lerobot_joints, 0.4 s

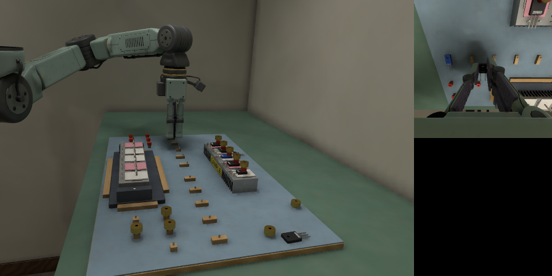R joints -48 104 76 118 71 96 -51, 623 -98 65, 0 0 -100, -37 -93 0, 16. Torso joints 570. Base. Camera 214 -783 292, 58 76 -29, 80 -60 5
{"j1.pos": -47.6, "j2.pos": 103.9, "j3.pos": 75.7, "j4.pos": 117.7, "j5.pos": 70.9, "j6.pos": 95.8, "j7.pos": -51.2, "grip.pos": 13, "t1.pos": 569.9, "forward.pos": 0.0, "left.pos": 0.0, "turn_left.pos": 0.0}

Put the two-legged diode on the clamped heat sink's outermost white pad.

{"j1.pos": -40.6, "j2.pos": 109.2, "j3.pos": 71.0, "j4.pos": 121.9, "j5.pos": 63.4, "j6.pos": 94.9, "j7.pos": -64.0, "grip.pos": 9, "t1.pos": 569.9, "forward.pos": -0.2, "left.pos": 0.1, "turn_left.pos": 0.0}
